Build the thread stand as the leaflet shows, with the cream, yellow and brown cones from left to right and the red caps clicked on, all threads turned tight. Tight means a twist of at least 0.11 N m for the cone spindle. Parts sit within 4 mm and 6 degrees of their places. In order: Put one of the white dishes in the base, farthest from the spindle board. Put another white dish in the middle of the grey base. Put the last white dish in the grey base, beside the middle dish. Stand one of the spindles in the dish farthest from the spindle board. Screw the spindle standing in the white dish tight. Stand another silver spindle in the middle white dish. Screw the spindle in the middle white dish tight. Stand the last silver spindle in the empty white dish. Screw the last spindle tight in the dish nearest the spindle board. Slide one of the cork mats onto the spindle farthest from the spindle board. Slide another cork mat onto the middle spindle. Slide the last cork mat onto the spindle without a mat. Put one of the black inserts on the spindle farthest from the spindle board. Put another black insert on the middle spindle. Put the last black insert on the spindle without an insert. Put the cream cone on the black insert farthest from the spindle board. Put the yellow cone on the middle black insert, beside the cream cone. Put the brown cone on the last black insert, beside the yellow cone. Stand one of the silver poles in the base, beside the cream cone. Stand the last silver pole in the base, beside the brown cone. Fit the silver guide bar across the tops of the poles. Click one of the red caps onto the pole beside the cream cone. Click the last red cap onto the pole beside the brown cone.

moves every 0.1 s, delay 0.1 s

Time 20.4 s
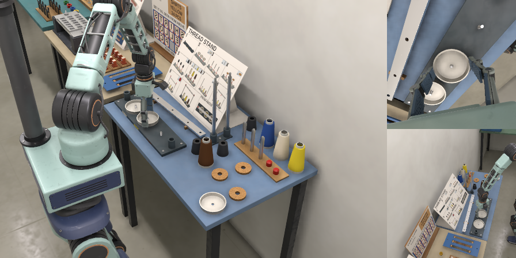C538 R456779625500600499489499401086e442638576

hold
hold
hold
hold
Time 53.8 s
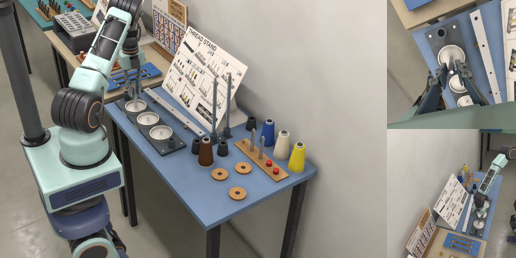C538 R441763647501600499582500557024e451643577

R500500500500446500500
R500500500500447500500
R500500500500446500500
R500501500499447500500
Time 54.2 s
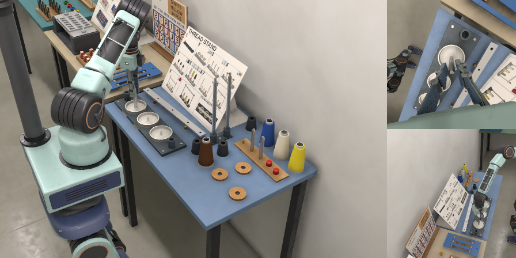C538 R441763647501600500515500599024e457645576

R500500500499447500500
R499500500500446501500
R500500500500446501500
R500500500500447500500
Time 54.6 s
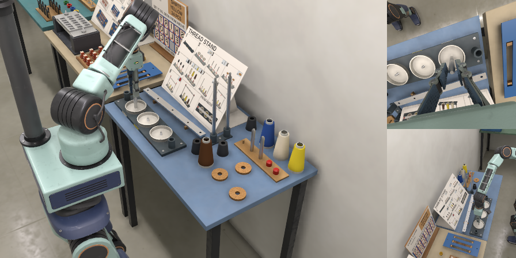C538 R441763647501600499439501579024e462649575

R500501500500446500500
R500500500500446500500
R501500500500449500476e512511497
R499500500500466501500
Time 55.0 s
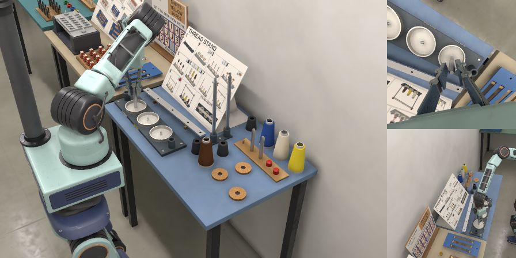C538 R441763647502600499401502511024e467653574

R500500500500488501500
R500500500500518500500
R500500500500542500500
R500500500500553500500
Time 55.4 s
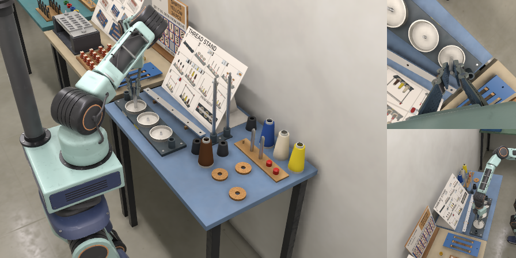C538 R441763647501600499400501502014e469655574

R500500500500555499500
R500500500500555499500
R500500500500555499500
R500500500500554499500
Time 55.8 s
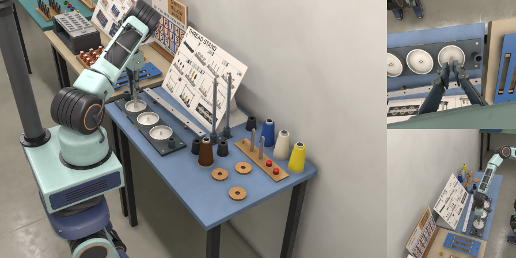C538 R441763647501600500440501580013e464650575

R501500500500554499500e490493502
R501500500499554500500
R501500499499554500500
R501500499499554499500
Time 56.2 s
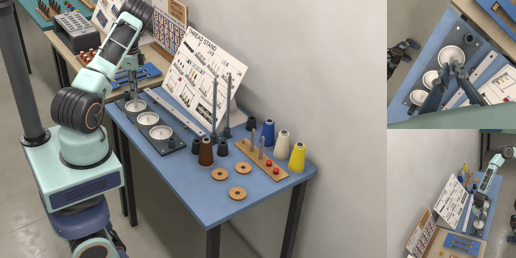C538 R441763648500600500517500599013e459647576

R501500499499555499500
R501500499499554499500
R501500498500553499500
R500500498500554500500
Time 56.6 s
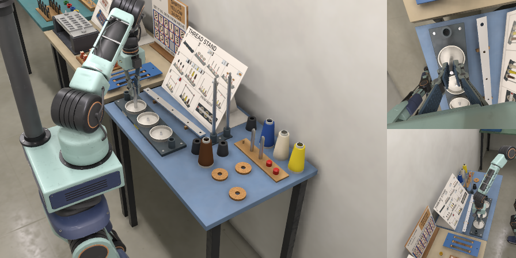C538 R441763648501600500584500555013e453644577

R500500498499554500500
R500500498499555500500
R500500498499554500500
R500500498499554500500
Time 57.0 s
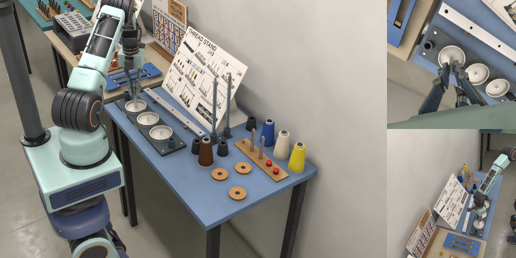C538 R442763648500600500597500477013e446641577

R499500498499554500500
R499500498499554500500
R499500498499554500500
R499500499499554500500
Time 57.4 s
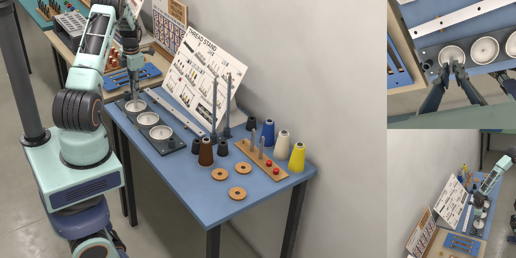C538 R442763648500600500550500413013e439640578

R499500499499554499500
R499500499499553499500
R499500499500554500500
R499500500500554500500
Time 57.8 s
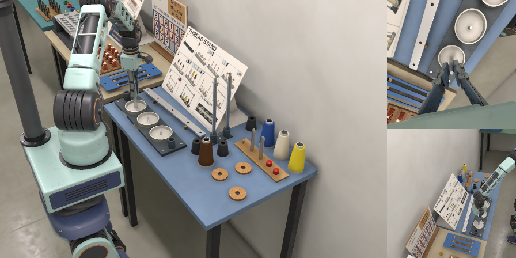C538 R442763647500600499481499402013e431640579

R499499500500554500500
R499499500500555499500
R499499500499555499500
R499499501500554500500
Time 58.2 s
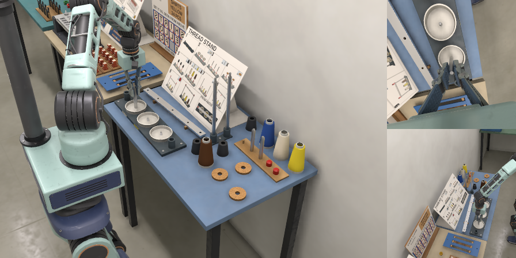C538 R442763647500600499410500457013e424641579

R500499501500549500500
R500499501500531500500
R500499501500511499500
hold
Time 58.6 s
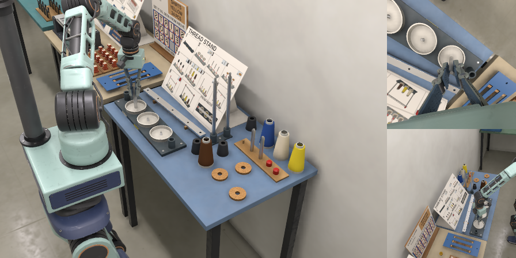C538 R441763647500600499401500513013e418643580

hold
R500499501500497500510
R500499500500492500500
R500500500500474500500
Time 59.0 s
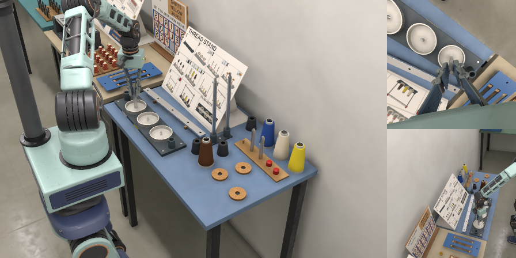C538 R441763647500600499401501511019e418643580

R501501499500456500500
R501500500500448500500
R501500500500447500500
R500500500500446500500
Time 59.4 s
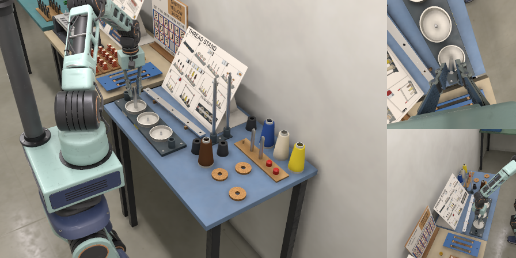C538 R441763647501600499414500449024e422641579

R500500500500447500500
R500500500500447501500
R500500500500447501500
R500500500500447500500
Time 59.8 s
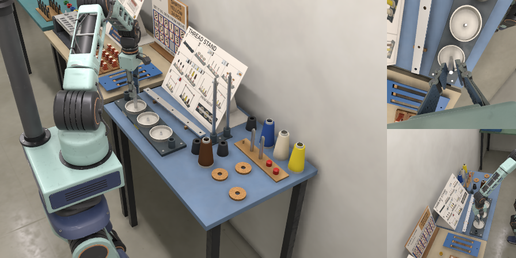C538 R441763647501600499477499403023e429640579

R500500500500447500500
R500500500500447500500
R500500500500447500500
R500500499500447501500
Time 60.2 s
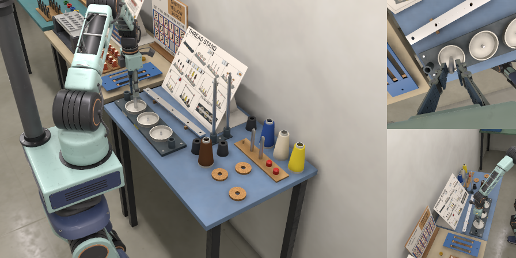C538 R441763647501600500555499416024e436640578

R500500499499447501500
R500500500499447500500
R500500501500446500500
R500501500500447500500
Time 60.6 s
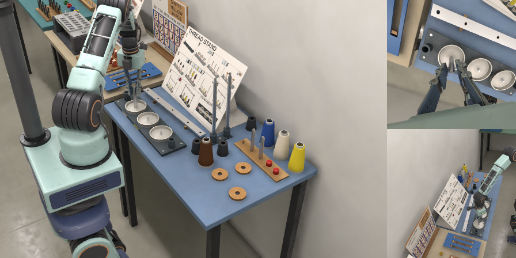C538 R441763647501600499596499471024e443641578

R500501499500446500500
R499500500500447500500
R500500500500447500500
R501500500500447501500
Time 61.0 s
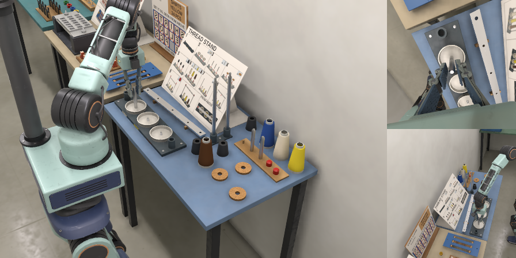C538 R441763647501600499582499558023e450643577

R500500500500447501500
R500500500500447500500
R500500500500447500500
R500501500500446500500
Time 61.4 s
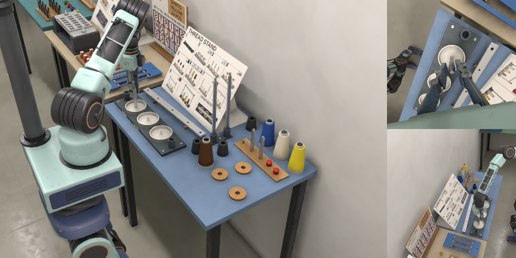C538 R441763647501600499516500599023e456645576

R500501500500446500500
R500500500500446500500
R500500500500447500500
R500500500500447500500
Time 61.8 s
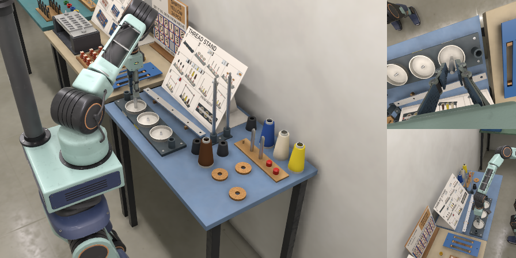C538 R441763647501600499439501579024e462649575

R500500500500447500500
R500500500500446500500e513512498
R500500500500450500476
R500501500500467500500
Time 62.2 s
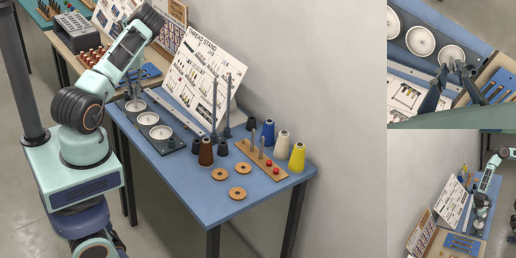C538 R441763648501600500401501512024e467653574

hold
R500500500500517500500
R500500499500542500500
R500500499500554500500
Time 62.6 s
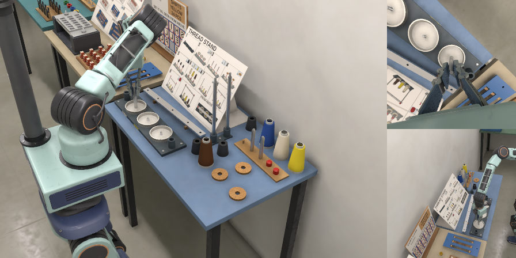C538 R441763648501600500400501502014e468654574

R500500499500556500500
R500500499500555500500
R500500499500555500500
R500500499499555500500
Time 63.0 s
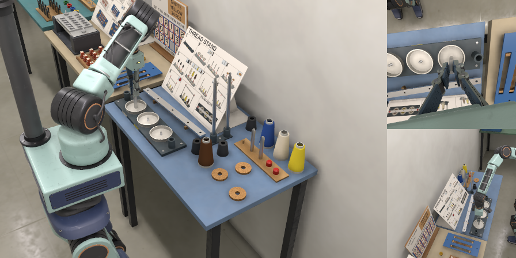C538 R441763648501600500433501574013e463650575

R500500499499555500500e489494502
R500500499500555500500
R500500499499555499500
R500500499499555499500
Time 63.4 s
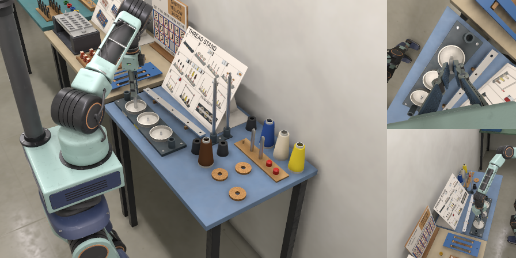C538 R441763648500600500520500598013e458646576

R500500499500554499500
R500500499500555500500
R500500499500555500500
R500500499499555500500
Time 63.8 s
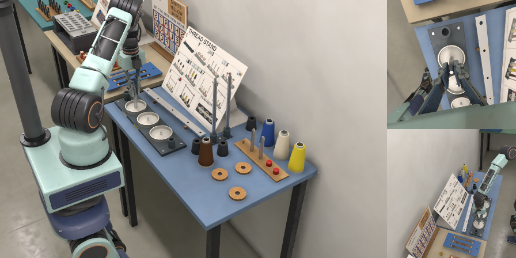C538 R441763647500600500585500552013e451643577

R500500499499555500500
R500499499499554499500
R500499499499554499500
R500499499500555499500
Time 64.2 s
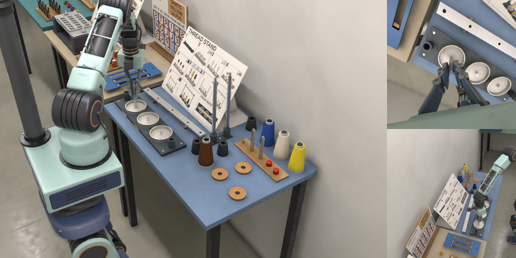C538 R441763647500600499596499473013e444641577

R500499499500555499500
R500499499500555500500
R500499499499555500500
R500499499499555500500
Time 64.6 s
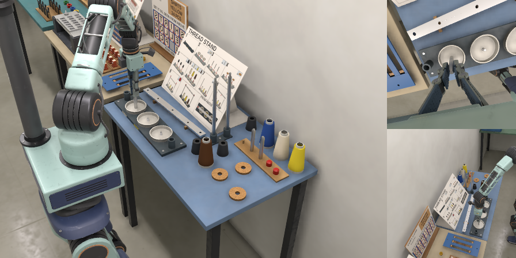C538 R441763647500600500554500416013e437640578

R500499499500554499500
R500499499499556499500e484501502
R500499499499555499500
R500499499500554500500
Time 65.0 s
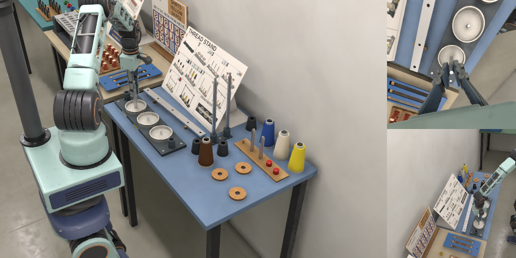C538 R441763647500600500474500403013e430640579

R500499499500554499500
R500499499499555499500
R500499499499553499500
R499499500500543500500
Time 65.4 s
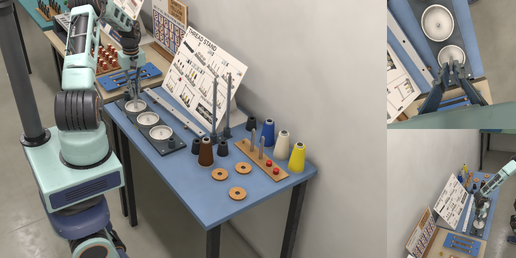C538 R442763647500600499407500462014e423641579

R499499501500531500500
R500499501500521500500
R500499500500514500500
R500499500500508500500
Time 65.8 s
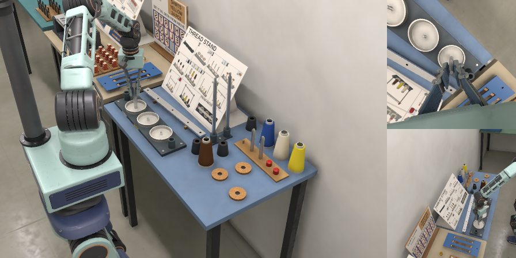C538 R441763647500600499400500504013e419643580

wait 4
R500498500
hold
hold
R500498500500512500500
R500498500500521499500e486504500
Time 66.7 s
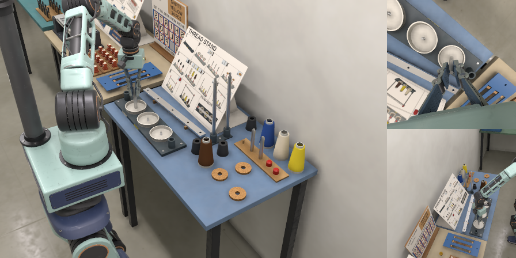C538 R441763647500600499400500508013e418643580

R500498500501516499500
hold
R500498500500501500500
hold
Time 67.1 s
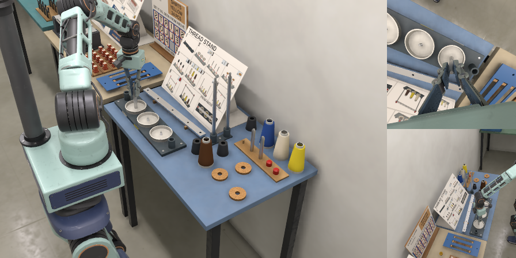C538 R441763647501600499404501528013e414644580

hold
R500498500500500500516
hold
hold
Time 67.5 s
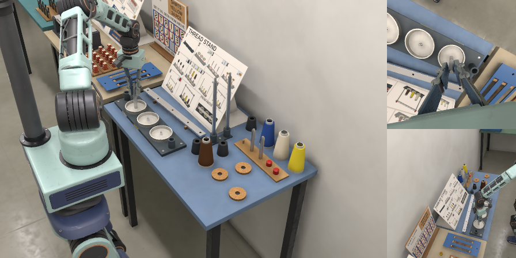C538 R441763647501600499404501528017e414644580

hold
R500500499
R500492499500499500500e493498498
R500482499500497500500e489494495
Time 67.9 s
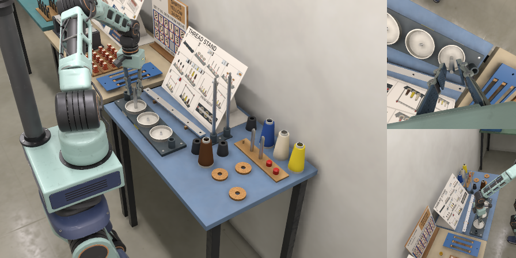C538 R442762647501600499404501528030e414644580

R501467496500492500500e494482490
R504456492500486500503
R509453484500481500500
R514459476500478500500
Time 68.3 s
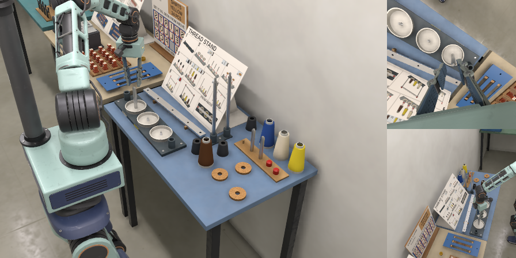C538 R443747645501600500401501513033e412636575

R519468467500476500500
R523476461499474500500
R526486458499472499500
R529493458499471499500
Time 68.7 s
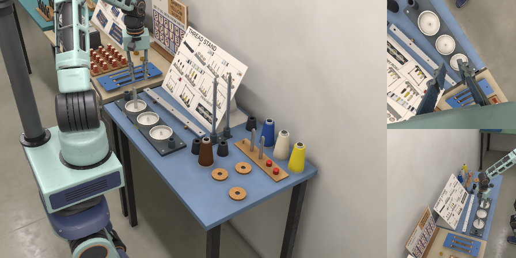C538 R450735632500600501402501481033e417620564

R531497457499469500500
R532499458499468500500
R533502460499467500500
R535503461499466500500
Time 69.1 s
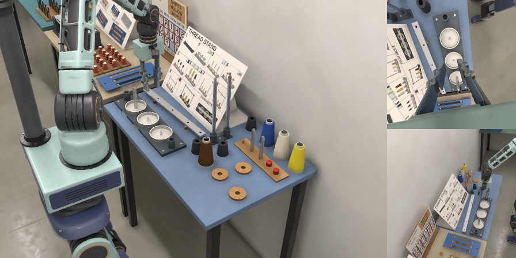C538 R463733614501600501421501439033e427610553

R538504463500466500500
R540504465500465500500
R541505467499464500500
R542506470499465499500
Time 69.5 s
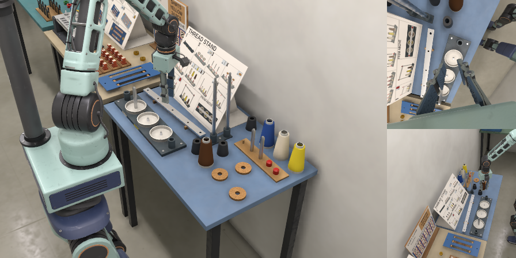C538 R479735598500600501461501408033e440606546

R544507473500465499500
R546508476500466500500
R549508481499466500500
R550508485499467499500
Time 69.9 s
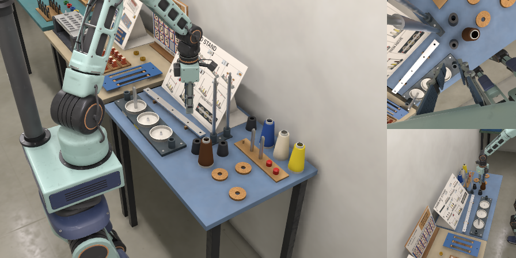C538 R501738585499600500519500402033e453607542

R550508490500468499500
R551508494500469499500
R552508498500471500500
R552509501500473500500
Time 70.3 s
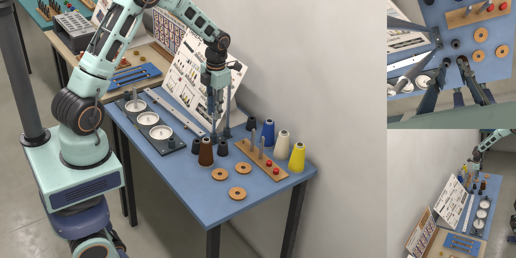C538 R523742581499600499562500421033e469614541

R552510503500475499500
R550511503501477499500
R548512502501480499500
R543514500501483499500
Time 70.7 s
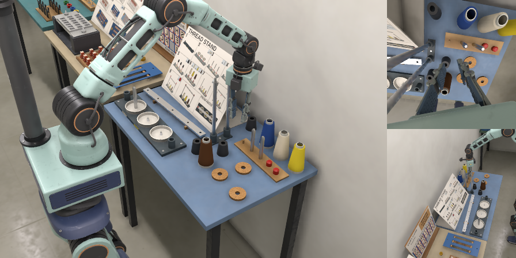C538 R545746583499600499586501449033e484626541

R531512498500488498500
R518509497500494498500
R508504498501498499500
hold
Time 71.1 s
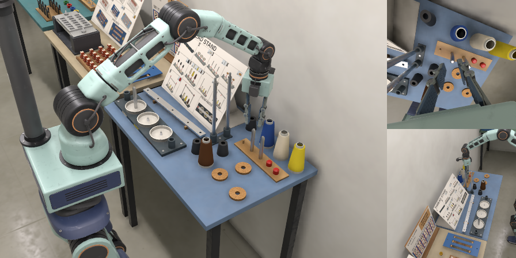C538 R557751582500600499593500463033e493637541

R500500500500500499500
hold
hold
R501505500
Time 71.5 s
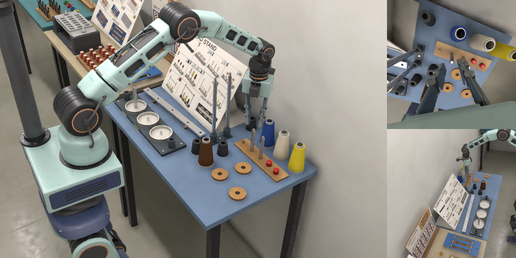C538 R557751582500600499593499463033e494637541

R500512500
R500520500
R500524500
R500524500e504514507
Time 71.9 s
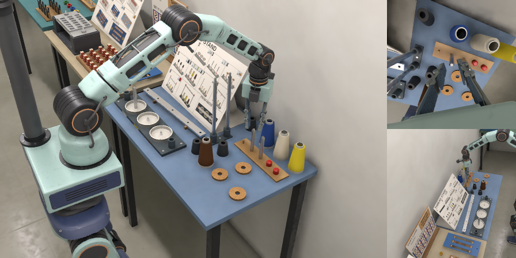C538 R557757582500600499593499463033e495640541

R500520500
R500514500
R500508500
hold
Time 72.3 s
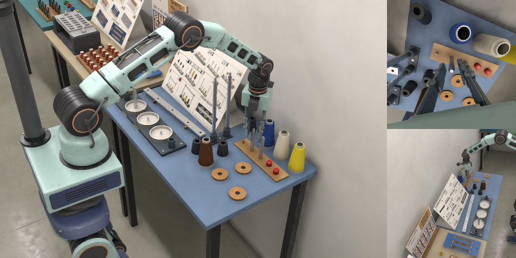C538 R557765582500600499593499463033e496645543

hold
R500500500500500500467
hold
hold
hold
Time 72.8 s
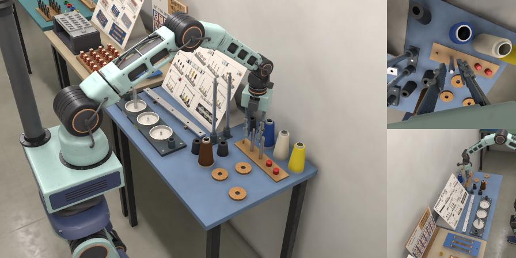C538 R557765582500600499593499463027e496646544

hold
hold
hold
hold
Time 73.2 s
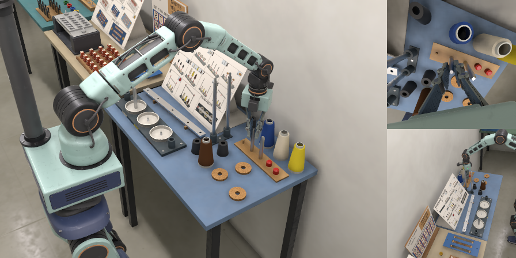C538 R557765582500600499593499463013e496646544

R500491500
R499482500500499500500
R496477499500496500500
R490477498500492500500
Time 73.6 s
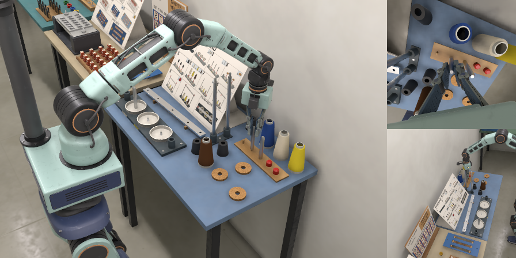C538 R558763582500600499593499463013e495643543

R477475497500483500500
R463474495500474500500
R454476495499466501500
R451479496499461501500
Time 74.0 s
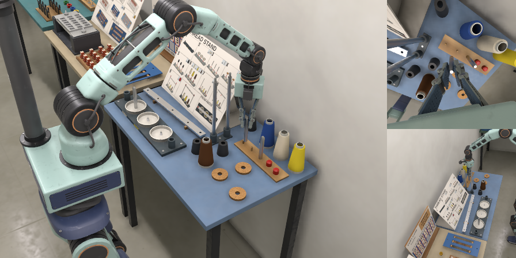C538 R548751580501600500599499487013e489630539

R452484499499459501500
R452488503500456501500
R453493507500456501500
R456497511500456501500
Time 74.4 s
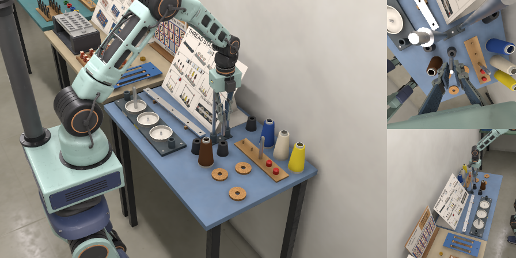C538 R529744579501600500592499540013e480616532

R458501515499455501500
R460505518499456501500
R463508521500457500500
R465509523501456500500
